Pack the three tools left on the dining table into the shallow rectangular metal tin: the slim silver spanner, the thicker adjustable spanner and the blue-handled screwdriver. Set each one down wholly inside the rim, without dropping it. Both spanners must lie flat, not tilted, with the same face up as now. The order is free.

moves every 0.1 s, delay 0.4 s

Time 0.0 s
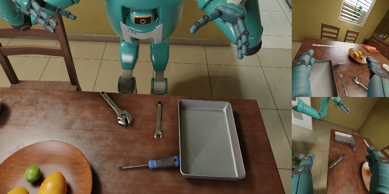C550 R434608421585544471488463408126t500425646i512574647m488574647e366643477 L550601385457528414410476537126t500575645i512426647m488426647e606652447

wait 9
L499501500t500499500i500501500m500501500
L497506499503500499500t500491500i500509500m500509500
L493512499506499497500t500488500i500512500m500512500
L488519498510499496500t500489500i500511500m500511500
L484525498513499495500t500492500i500511500m500511500
L482529497515498494500t500493500i500511500m500511500
L480531497516498493500t500494500i500511500m500511500e495486488
L480532496516499492500t500494500i500511500m500511500e500479490
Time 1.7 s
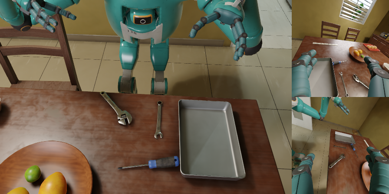C550 R434608421585544471488463408126t500425646i512574647m488574647e366643477 L549604385458533415409476535116t500567646i512434647m488434647e606651447

L480533496516499492500t500494500i500511497m500511497e502475491
L480534497517498493500t500493500i500511493m500511493e499474489
L480533497517498494500t500492500i500512487m500512487e495476488
L479534496517499493500t500491497i500512486m500512486e488482485
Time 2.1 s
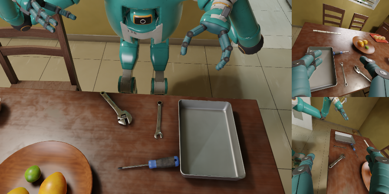C550 R434608421585544471488463408126t500425646i512574647m488574647e366643477 L541617384464554424407478528094t500558646i512447647m488447647e604646442

L479533496516499493500t500491494i500511491m500511491e482487484
L479534496517499493500t500491491i500510496m500510496e480487484
L480533496517499493500t500490488i500510499m500510499e479486484
L480535496517498493500t500489489i500506499m500506499e476491484
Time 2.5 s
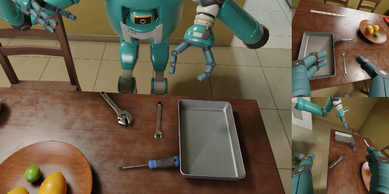C550 R434608421585544471488463408126t500425646i512574647m488574647e366643477 L532633382474575440404482520071t500550646i512462640m488462640e603635437

L482535496516498493500t500491492i500505499m500505499e473493485
L484536496516498494500t500493497e473499488
L486537497516499494500t500494499i500502500m500502500e473500489
L489537498516499493500t500495500e474499490
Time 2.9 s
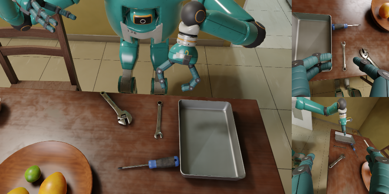C550 R434608421585544471488463408126t500425646i512574647m488574647e366643477 L523648381484591461402489515046t500537637i512475631m488475631e595629430

L492533497513499494500t500496500
L495529498509499496500t500494499i500503499m500503499
L498526499505499498500t500499500i500501500m500501500
L500520500t500496498i500504498m500504498
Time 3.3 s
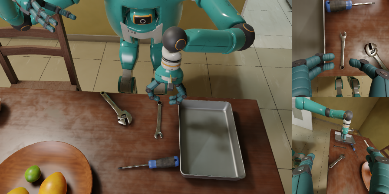C550 R434608421585544471488463408126t500425646i512574647m488574647e366643477 L516665380495599485401496510031t500527629i512479630m488479630e583627424

L500513500t500499501i500499501m500499501
L500506500
Li500498501m500498501
hold
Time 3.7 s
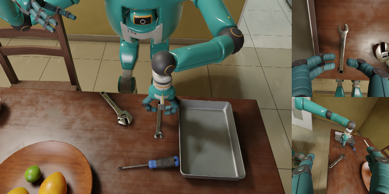C550 R434608421585544471488463408126t500425646i512574647m488574647e366643477 L514678380502600500400502508024t500522629i512481630m488481630e574630422

hold
L500501500
L499504500
L499506500
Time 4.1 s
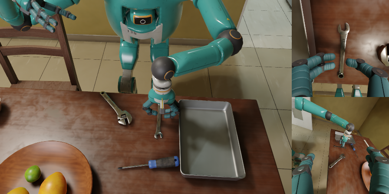C550 R434608421585544471488463408126t500425646i512574647m488574647e366643477 L514681380502600500400502508023t500521630i512481631m488481631e575632422

L499506500
L500505500
L500505500
L499506500
L499506500
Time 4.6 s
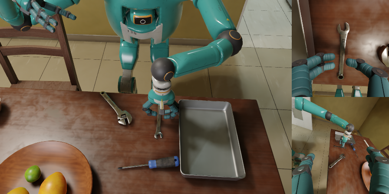C550 R434608421585544471488463408126t500425646i512574647m488574647e366643477 L514683380502600500400502508023t500521630i512480631m488480631e574632423

L499505500
L500505500
L500506500
L500506500
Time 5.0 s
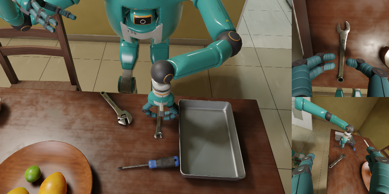C550 R434608421585544471488463408126t500425646i512574647m488574647e366643477 L514685380502600500400502508023t500521630i512480631m488480631e574634423

L500505500
L500506500
L500506500
L500506500
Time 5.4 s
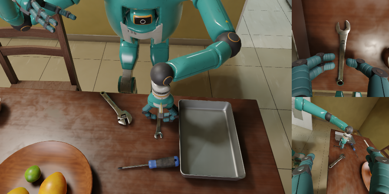C550 R434608421585544471488463408126t500425646i512574647m488574647e366643477 L514688380502600500400502508023t500521630i512480631m488480631e574635423

L501507500t500501500
L501500500
L501499500
hold
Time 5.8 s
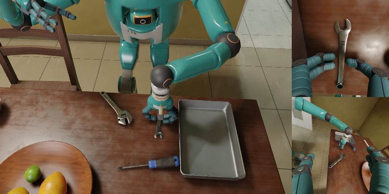C550 R434608421585544471488463408126t500425646i512574647m488574647e366643477 L513690380501600499400501508023t500520629i512480631m488480631e574636423

hold
hold
hold
Lt500495500i500505500m500505500
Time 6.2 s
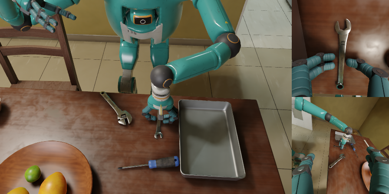C550 R434608421585544471488463408126t500425646i512574647m488574647e366643477 L514690380501600500400501508024t500521629i512480630m488480630e574636423

hold
Lt500495500i500505500m500505500
Lt500497500i500505500m500505500
Lt500497500i500505500m500505500
Lt500497500i500505500m500505500
Lt500496500i500505500m500505500
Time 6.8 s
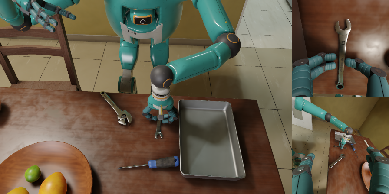C550 R434608421585544471488463408126t500425646i512574647m488574647e366643477 L514690380502600500400502508016t500517629i512484631m488484631e574636423

Lt500500499i500501499m500501499
L500501500t500498498i500502498m500502498
L500502500
Lt500496498i500503499m500503499
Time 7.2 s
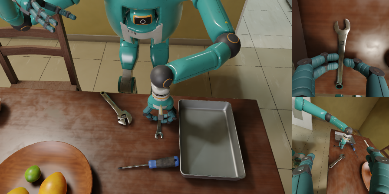C550 R434608421585544471488463408126t500425646i512574647m488574647e366643477 L514690380502600499400502508009t500515630i512489631m488489631e574636423

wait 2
L500495500
L500488500
L501478499500498500500
L502470499500494500500
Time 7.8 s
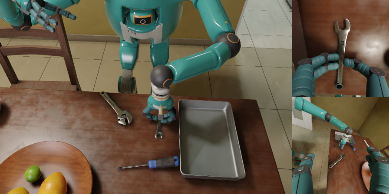C550 R434608421585544471488463408126t500425646i512574647m488574647e366643477 L514690380502600499400502508008t500515629i512489630m488489630e574636423

L509465497500488500500t500496498i500504498m500504498
L517466495501484500500e510479499
L528473492501482500500t500494497i500505497m500505497e518477502
L536483489500482500500e522484505
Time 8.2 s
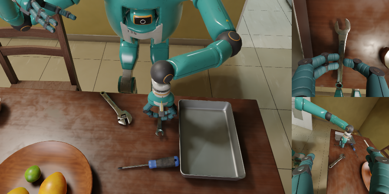C550 R434608421585544471488463408126t500425646i512574647m488574647e366643477 L514683380502600500400502506008t500514629i512489631m488489631e574633423

L540493488500482500500
L541498488500482500500t500493496i500506497m500506497
L541501488500483499500
L541502488500483499500
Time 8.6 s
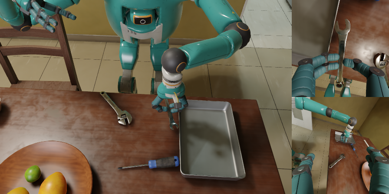C550 R434608421585544471488463408126t500425646i512574647m488574647e366643477 L525670376502600500402502478007t500514629i512490631m488490631e581623423

L537508489500486500500
L534515490500490500500
L523521493500495500500
L513523497
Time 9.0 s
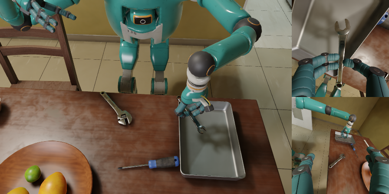C550 R434608421585544471488463408126t500425646i512574647m488574647e366643477 L543670371502600501412502453007t500514629i512490631m488490631e590622427

L505519499
L502512500
L500506500t500492496i500507496m500507496
hold
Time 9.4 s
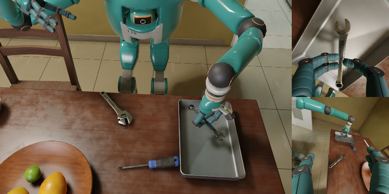C550 R434608421585544471488463408126t500425646i512574647m488574647e366643477 L554677368501600502417502445007t500514629i512490631m488490631e594624429

hold
hold
L499501500
L499503500
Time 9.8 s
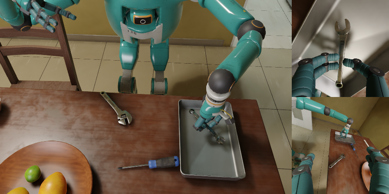C550 R434608421585544471488463408126t500425646i512574647m488574647e366643477 L555682368501600501417502445007t500514629i512489631m488490631e595627430

L499505500
L498505501
L498505501
L499505500
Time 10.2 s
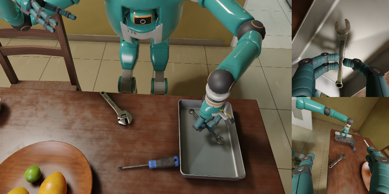C550 R434608421585544471488463408126t500425646i512574647m488574647e366643477 L554682368501600501417502445007t500514630i512489631m488490631e595627430

L500506500
L500506500
L500505500
L500505500
